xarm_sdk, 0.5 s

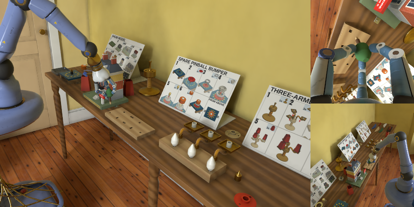R 532 -185 142, 37 2 -93, 93 3 37, 32, tips 0 -23 146, 21 12 147, -21 12 146. Base. Camera -68 -1307 701, 57 69 -44, 79 -62 4
arm.set_servo_cartesian([532.0, -185.1, 141.7, 158.3, -0.2, 92.0])
arm.set_gripper_position(191)
arm.move_thumb(0.0, -23.0, 146.0)
arm.move_index(21.5, 12.3, 146.5)
arm.move_middle(-20.9, 12.0, 146.2)
base.move(0.0, 0.0, 0.0)

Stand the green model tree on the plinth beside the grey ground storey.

arm.set_servo_cartesian([527.2, -87.9, 188.5, 159.8, -0.4, 91.7])
arm.set_gripper_position(102)
arm.move_thumb(0.0, -19.5, 145.1)
arm.move_index(15.5, 8.8, 144.2)
arm.move_middle(-15.0, 9.4, 144.2)
